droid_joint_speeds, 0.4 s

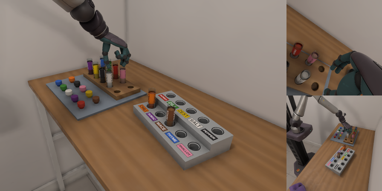R joints -41 35 -18 93 -26 25 57, 597 223 150, 0 -1 -100, 99 -12 0, 45, tips 15 17 124, 24 77 126, 6 77 126, -10 40 66, -21 39 59. Torso joints 684. Base. Camera 184 -438 435, 57 67 -48, 77 -64 2

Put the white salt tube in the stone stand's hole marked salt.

[-0.15, 0.18, -0.04, -0.14, 0.00, 0.04, 0.16, 0.53, 0.000, 0.000, 0.000, 0.000, 0.000, 0.000, 0.000, 0.000, 0.000, 0.000, 0.000, 0.000, 0.000, 0.000, 0.000, 0.000, 0.000, 0.000, 0.000]
